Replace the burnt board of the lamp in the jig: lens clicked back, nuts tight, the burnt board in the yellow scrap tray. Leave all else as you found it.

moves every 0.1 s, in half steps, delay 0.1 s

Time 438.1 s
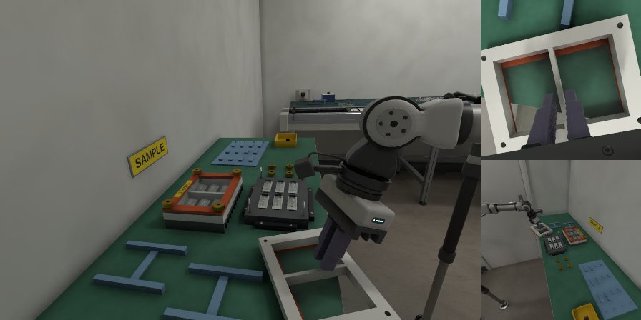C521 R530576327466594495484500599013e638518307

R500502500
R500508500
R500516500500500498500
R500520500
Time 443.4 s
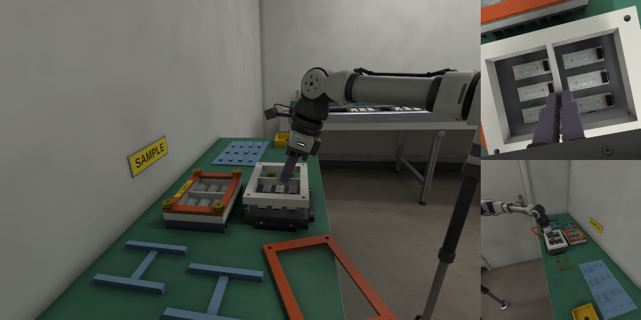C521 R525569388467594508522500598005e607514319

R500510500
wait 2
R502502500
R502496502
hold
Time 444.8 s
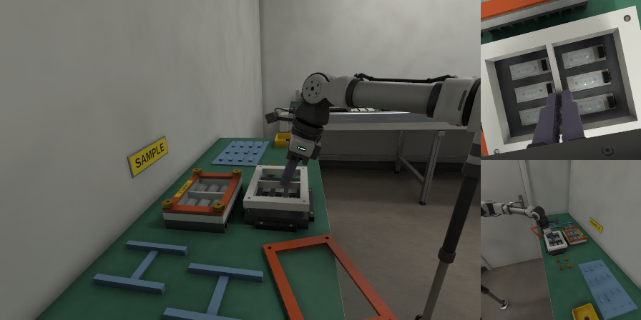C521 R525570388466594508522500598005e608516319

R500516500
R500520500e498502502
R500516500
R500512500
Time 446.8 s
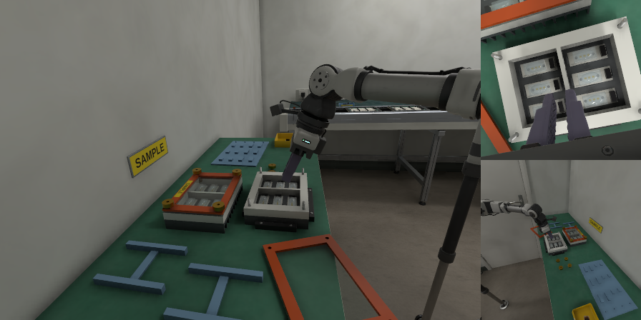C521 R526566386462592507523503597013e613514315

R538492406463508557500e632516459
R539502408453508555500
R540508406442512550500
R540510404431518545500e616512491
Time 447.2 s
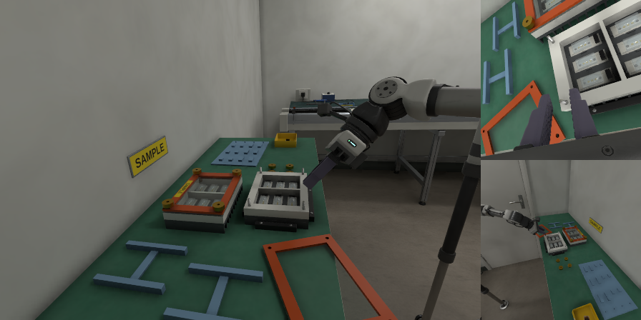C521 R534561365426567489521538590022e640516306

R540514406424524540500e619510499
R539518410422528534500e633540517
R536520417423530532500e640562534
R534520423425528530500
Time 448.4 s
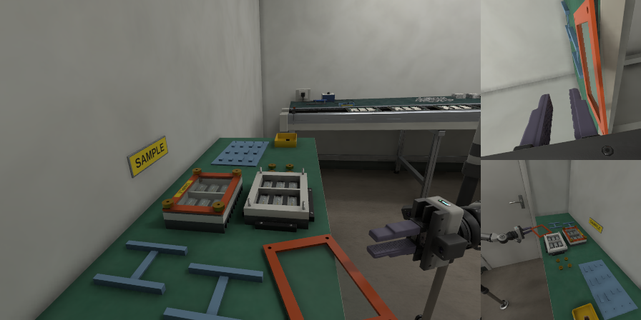C521 R550569330401500484500600502022e689535318

R496546499500502498500
R490560499
R483560496498500500500
R473542495
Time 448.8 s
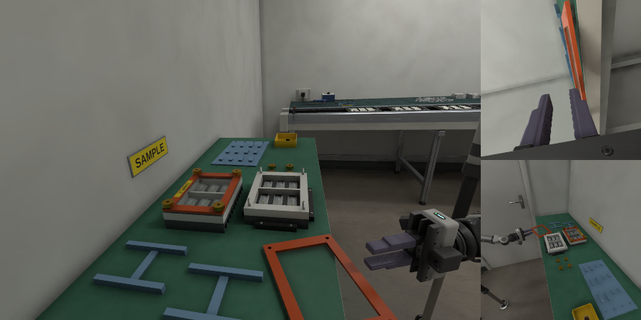C521 R549575330401501484501600502022e688539319

R467520496
R473506495
R484502498500500500478
R494498497
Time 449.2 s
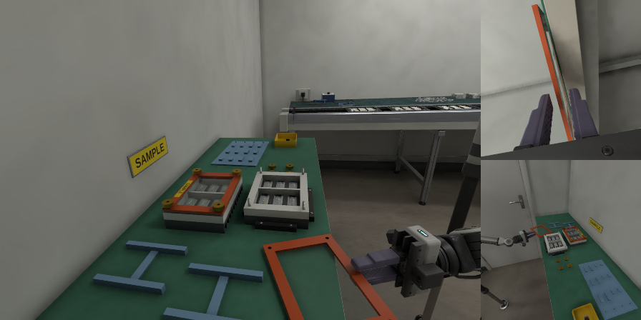C521 R543582329401500484500600501022e682544320

R498496500500500498500
R500496500501500496500
R500496500501500494500
R500494500503500492500
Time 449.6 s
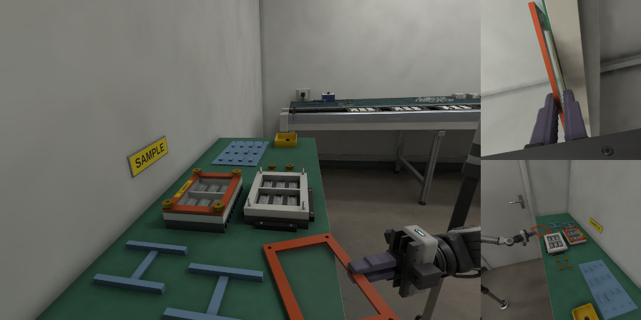C521 R542582329401502484501600501008e681544319

R500492500503500490500
hold
hold
hold
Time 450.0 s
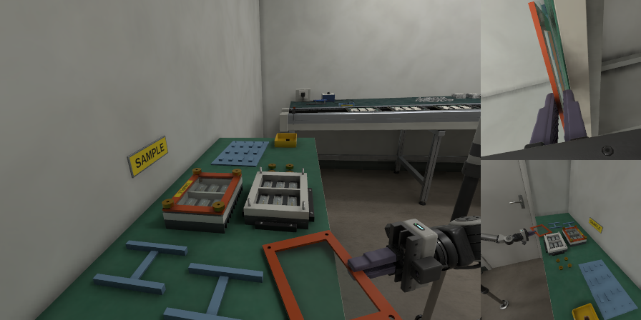C521 R542580329402507484507600502008e681540317

hold
hold
R500490500500500502500
R500478500499500506500
R500456500499500508500
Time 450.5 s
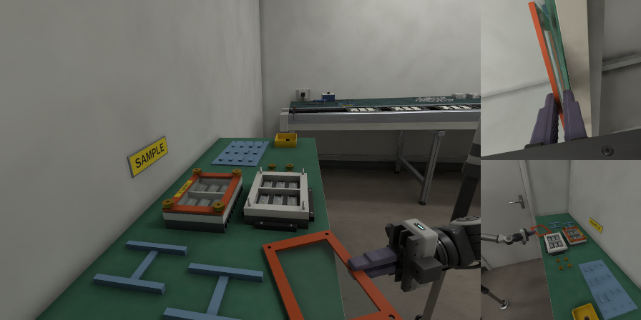C521 R542580329401506484506600502008e681540317

R500440502499500508500
R499426520499504508500
R493424543499508508500
R489450574499514504500
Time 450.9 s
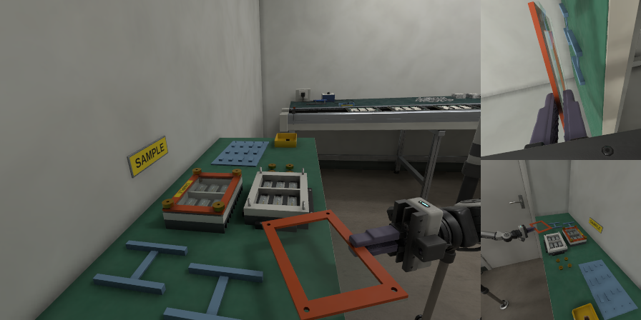C521 R542567332401502486501600502008e682536316

R486480599500520502500
R486498611500522502500e465514496
R486500613500522502500e457516497
R486500613500522502500e453518498
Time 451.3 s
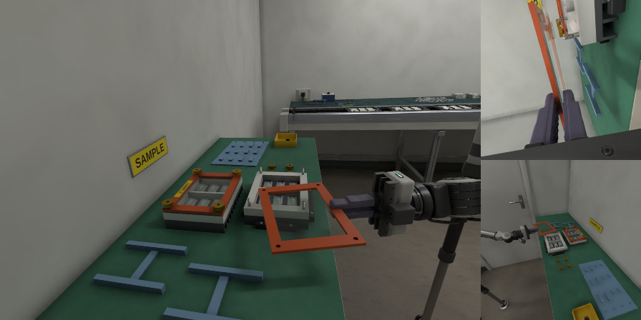C521 R540563352400501499501600501008e677535313

R486500611500522502500e450520500
R486502611500522502500e444522501
R488500606500520502500
R490500592500518502500
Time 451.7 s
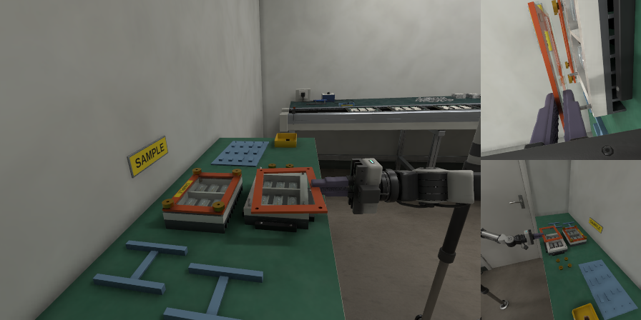C521 R537564374401501515501600501008e666538313

R493498569500514502500
R497502537
R498504512
R500504500
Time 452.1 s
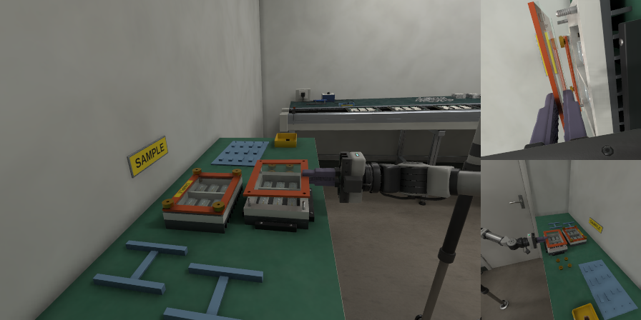C521 R536564387402500522501600501008e658541314

hold
hold
R500498500
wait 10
R500500500
R498504500
R498508500
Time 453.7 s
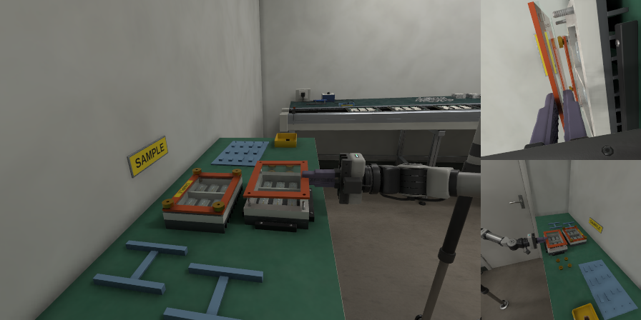C521 R536565386402500522501600501008e658542314

R500508502
R502508502
R500508500
hold
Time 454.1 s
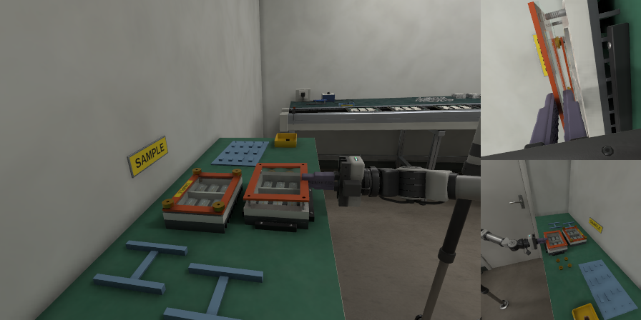C521 R535567387402500522501600501008e658543315

R500500500500500502500
hold
hold
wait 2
R500500500499500496500
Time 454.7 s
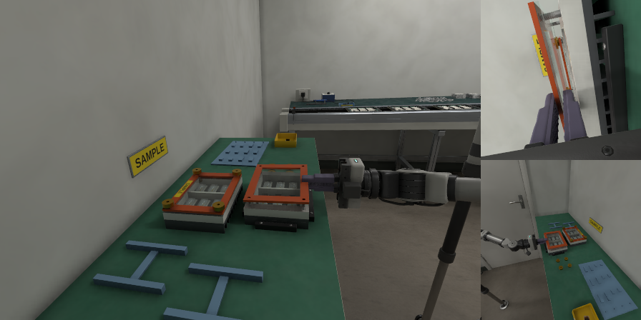C521 R535567387402500522500600501008e658544315

R500500500497500490500
R500500500496500488500
R500500502497500490514
hold
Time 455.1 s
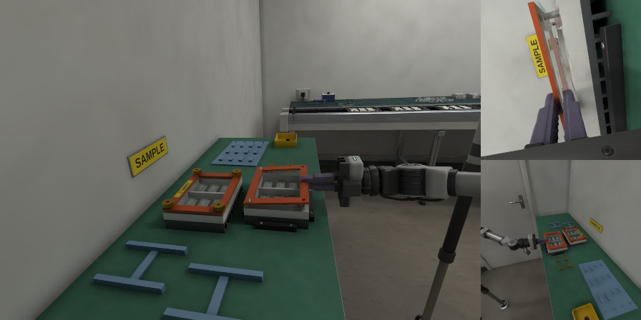C521 R535568387403507522507600500008e655539312

R500496500
hold
R500494500
R500496500
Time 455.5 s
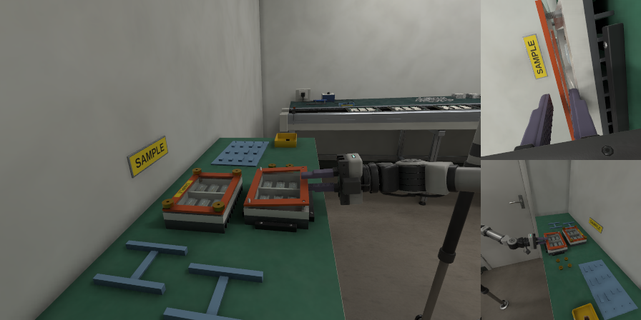C521 R535567387403509522509600499022e653536311

R502492500499500496500
R502494498497500480500
R502498498493500463500
R502502498488500455500
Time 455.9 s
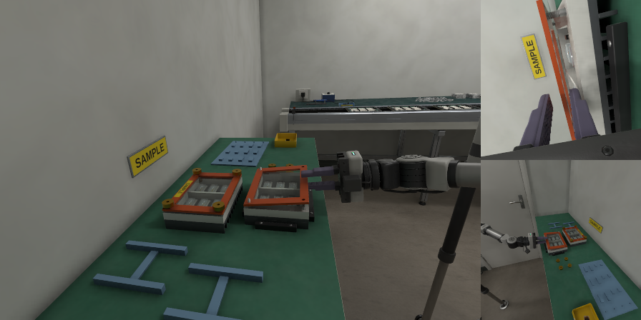C521 R535566386403514522514599498022e651531309

R503504496488500453500
R503504494491500459500
R503502496493500465500
R502502498495500478500
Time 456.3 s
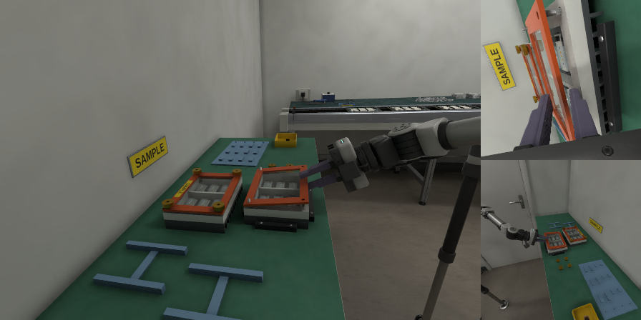C521 R536568386413545520545589491022e633501306

R502504502496500488500
R502506502499498494500
R502506500499498496500
R504506499500500498500
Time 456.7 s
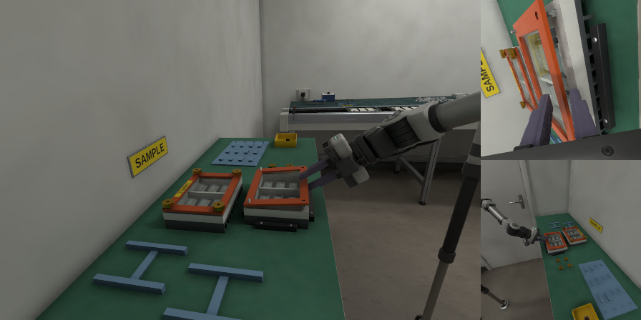C521 R537569386419556519555583489022e627491309

R506508499
R508506497
R510502497
R510492499
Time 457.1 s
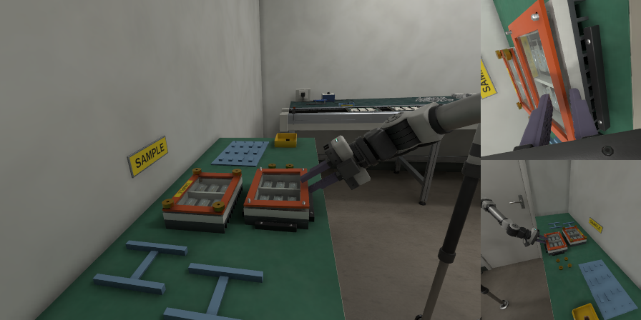C521 R538570386420557519555582489022e627492308

R510488501
R508490501
R504496499
hold
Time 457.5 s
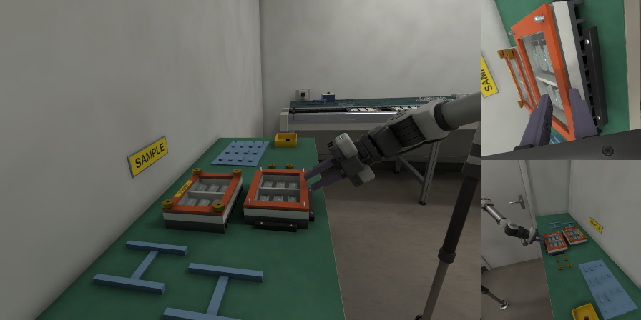C521 R540569386420556519555583488022e629490308

hold
R497462504503496496500
R490430515511486491515e477416521
R471434542531462476500e434430539
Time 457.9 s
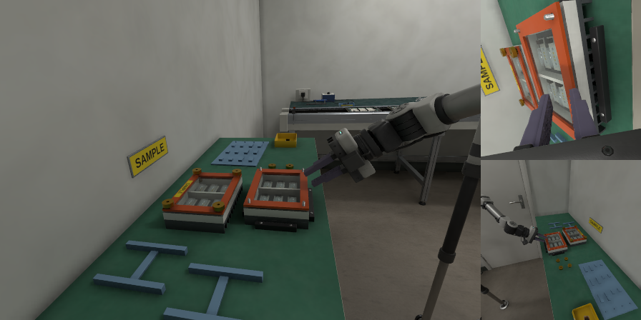C521 R539564386420558518557582491022e629487308

R452466567551436461500e396478552
R443496588556422450500e368512567
R446514598547426445500e363524582
R460520600529446442500e375516593
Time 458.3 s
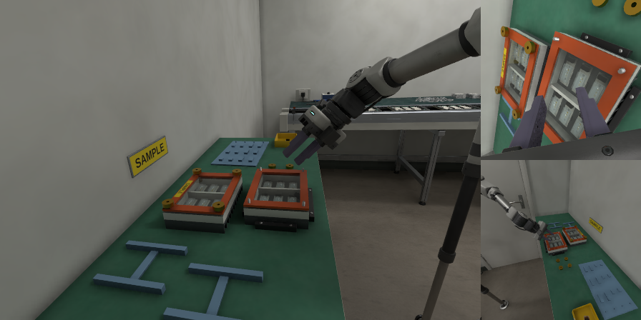C521 R530558400434575508570557544037e610479318

R470520597513472442500e393506596
R480518593499496442500
R485520589493512442500
R491536584491520443500
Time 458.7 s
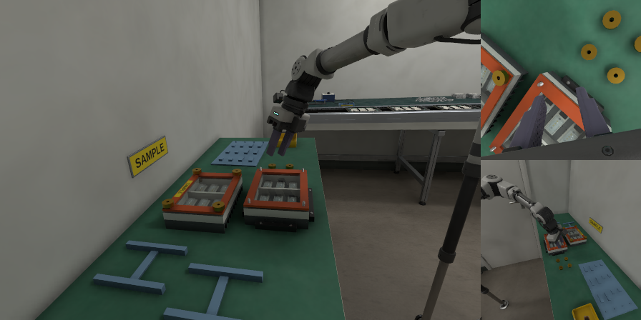C521 R524563419470595503578523559037e586482338

R492556576491520449500
R494572549494512467500e456552580
R497572521496506486500e481540539
R498544502e494520513
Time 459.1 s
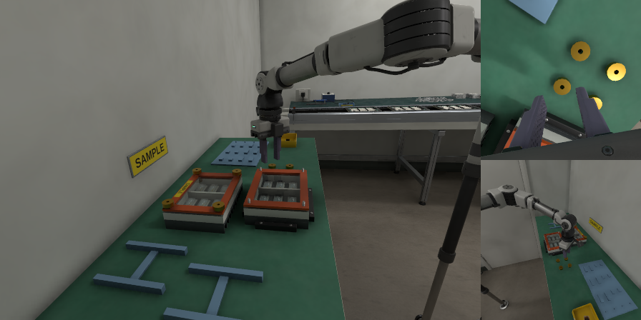C521 R522575432500600500587500549037e572492359

R500516498
hold
hold
R502516498502498502500
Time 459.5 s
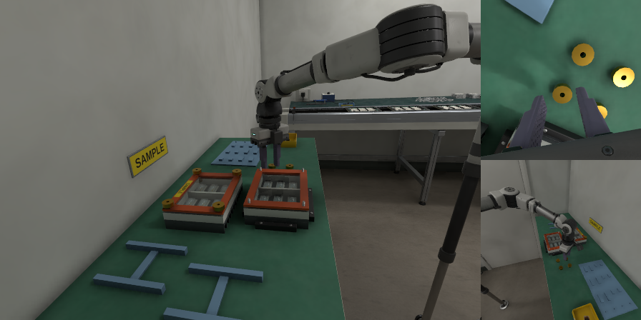C521 R522579432500600499588500548037e572495361

R503532496
R503536496
R502526498
R500514500
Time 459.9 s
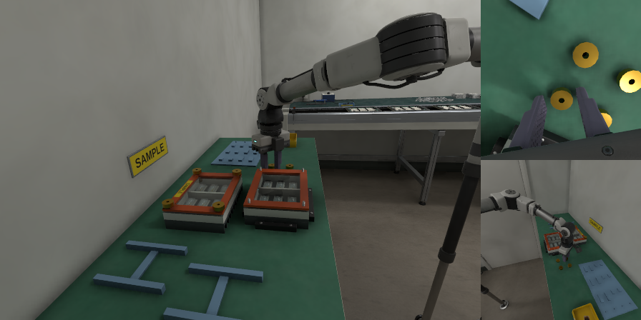C521 R523584432500600500587500549037e572498360

R500508500
hold
hold
R500502500500500500463
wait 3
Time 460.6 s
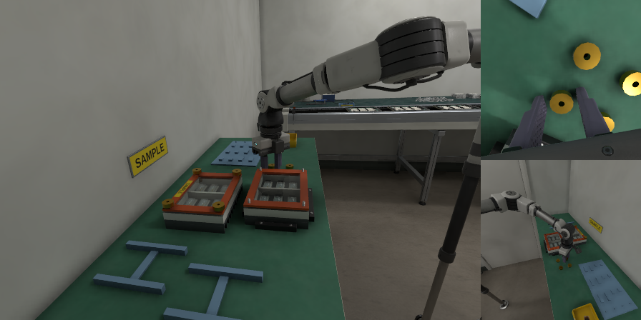C521 R523586432500600500587500549037e572499360

hold
hold
hold
hold
R500464500500472500500
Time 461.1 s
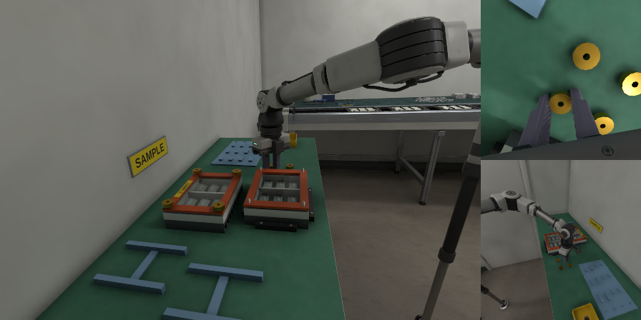C521 R523586432500600500587500549024e572499360

R500426498500440500500e505456491
R501394492500412500500e512434482
R505392477502398500500e517430476
R510418440502390500500e532440450
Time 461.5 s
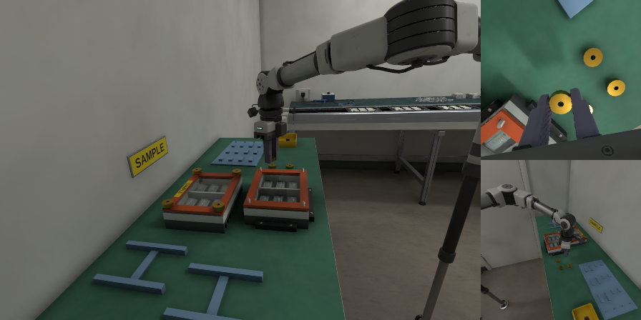C521 R523570430499600500556500583024e573491359

R514454403502388498500e545458428
R516482377502390498500e556468416
R518492371500392498500e562472417
R519498366500392498500e565476423
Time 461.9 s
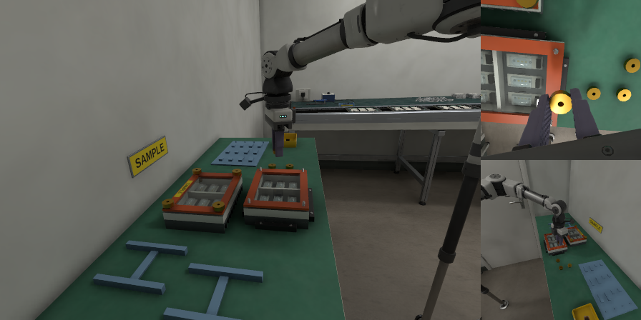C521 R526561410499600501481499598024e582481345

R519498366500392500500e569476429
R519498366500394500500e572474434
R519496368500394500500e571476442
R520498370500394500500e568478451
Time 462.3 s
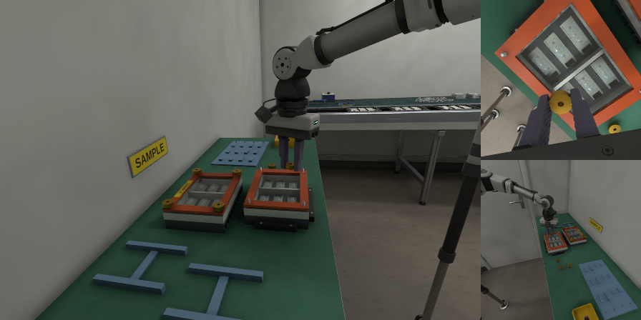C521 R530560383499600501418499557024e596476330

R518506377500396498500e561484460
R512524408500406500500e537496475
R507542445500422500500e516508486
R503536477500454500500e501510496
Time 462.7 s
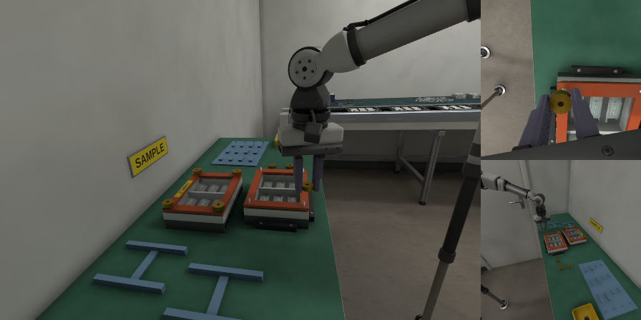C521 R533563361500600501400500490024e608473321

R501520494500482500500
R500506500
hold
hold
hold
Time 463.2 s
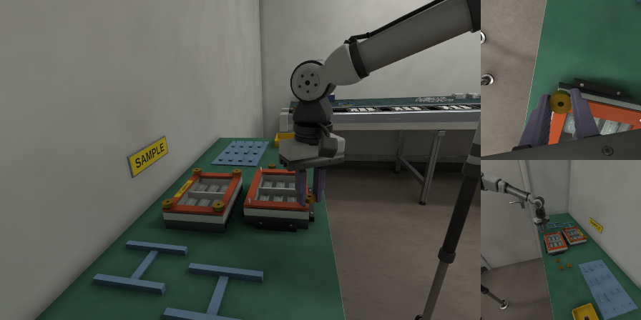C521 R533567359500600501403500476024e609475321

hold
R500500502
hold
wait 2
R494504519
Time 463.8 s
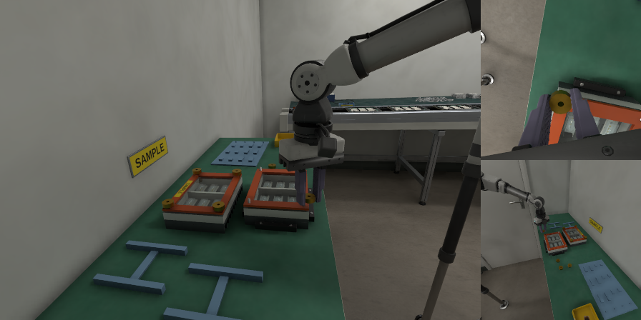C521 R533567359500600501403500476024e608475321

R490508536
R492512531498502500500
R496512513
R500512500500500500500
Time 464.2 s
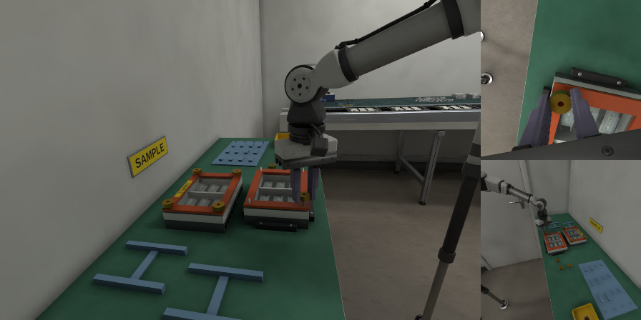C521 R532569364500600500403500477024e605476323

R500514498
R500510500
hold
hold
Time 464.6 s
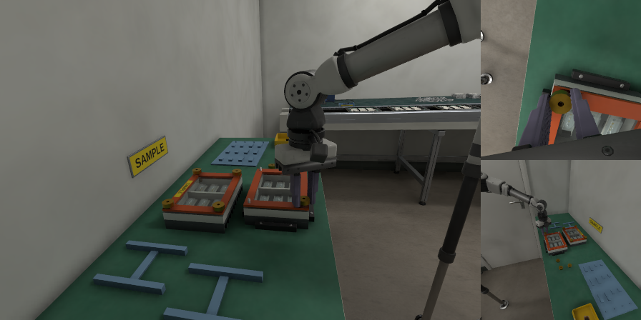C521 R532571364500600500403500477024e605477323

R500500500500500500510
R500500502500500500509
hold
hold
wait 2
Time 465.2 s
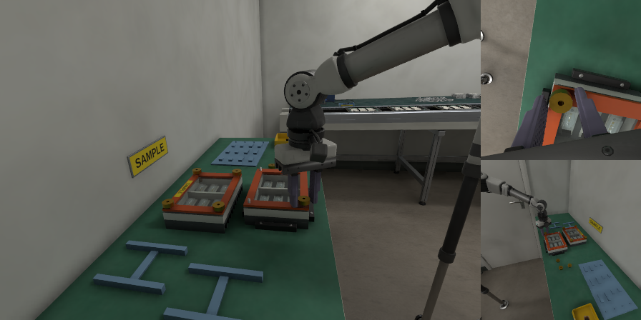C521 R532571364500600500403500477033e604477323

R502500484
R509498459e521494487
R510496454500500500467
R507496473
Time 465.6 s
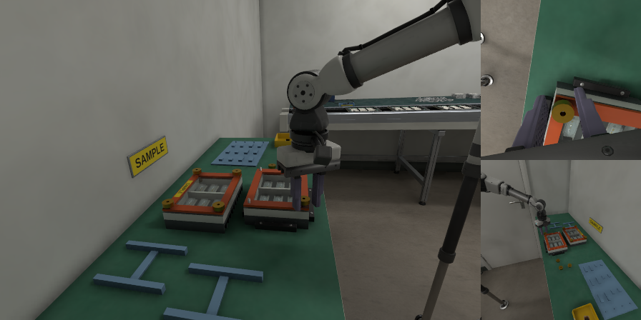C521 R533571359500600500403500477026e606477321

hold
hold
R492502503
R481500507
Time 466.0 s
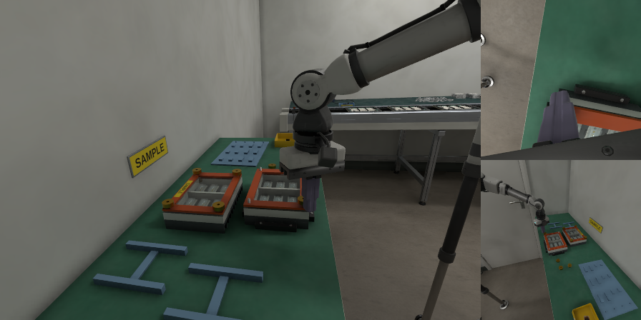C521 R533571358500600500403500477000e608476320

R473500510
R474500513
R477500525
R482500547
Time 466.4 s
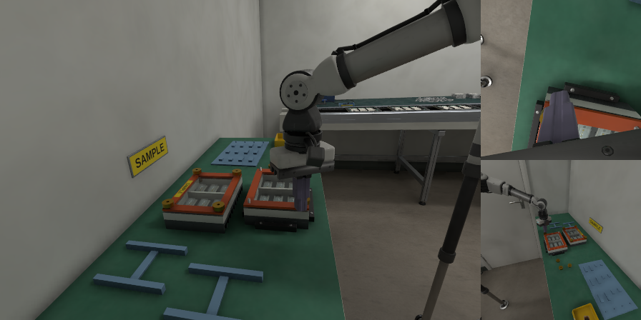C521 R529571358500600500403500477000e605478322

R493500553e476496519
R506500544e486492514
R524500527e502488502
R545500518
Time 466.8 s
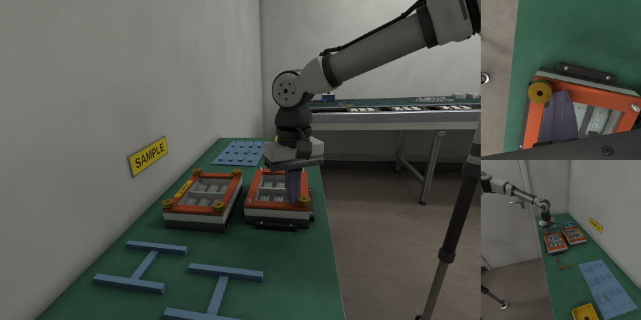C521 R527571368500600500403500477000e600478326

R549500508
R540500495
R525500477
R518500453
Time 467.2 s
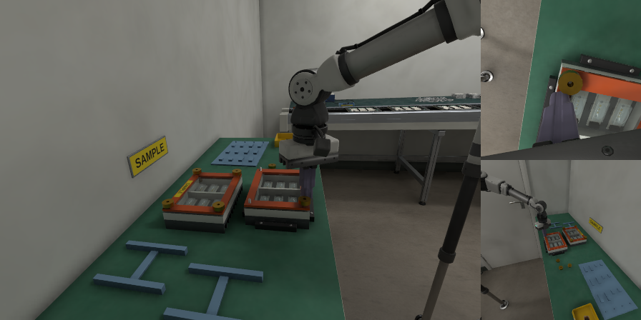C521 R536571369500600500403500477000e604476323

R507500445e528496482
R494500456e513498492
R476500473e494504503
R451500480e479510511
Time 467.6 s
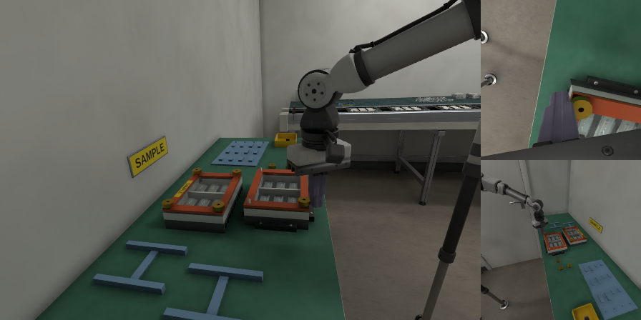C521 R538571361501600500403501477000e609475320

R445500495
R457498510
R473498528
R480498549
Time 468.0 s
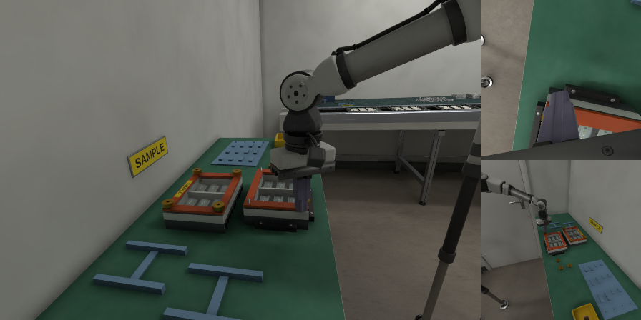C521 R529571358501600499403501477000e605477322

R491498556
R504498544
R522498529
R543500519e517482492
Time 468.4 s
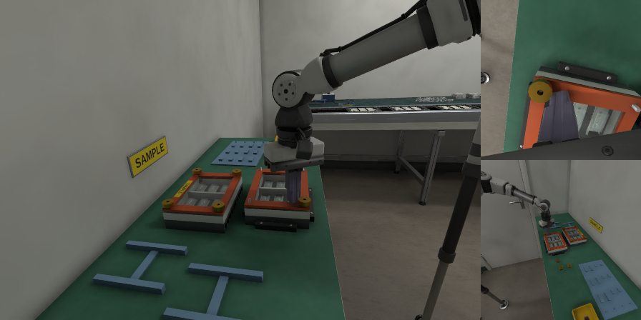C521 R527571368500600500403500477000e600478326

R547500508
R538500495
R525500477
R518500453
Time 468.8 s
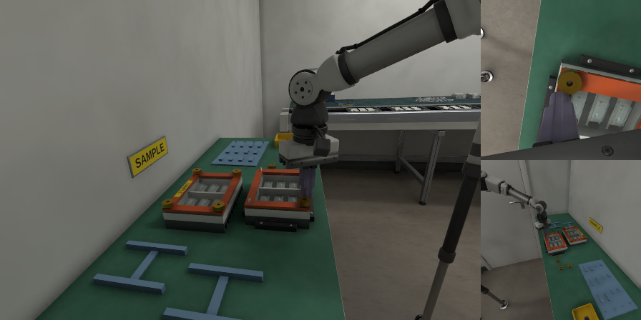C521 R536571369500600500403500477000e604475324

R507500445
R494500456
R474500471e494504503
R451500480e477506513
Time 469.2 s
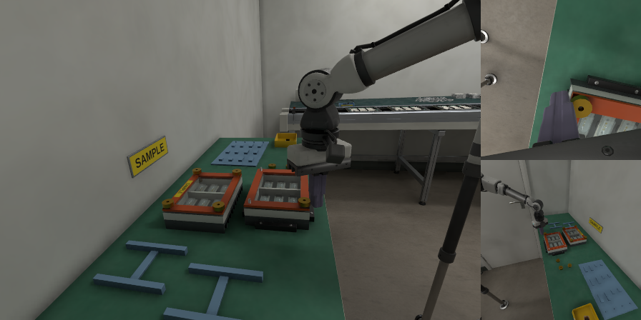C521 R538571361501600500403501477000e609476320

R445498495
R457498510
R471498528
R478498549
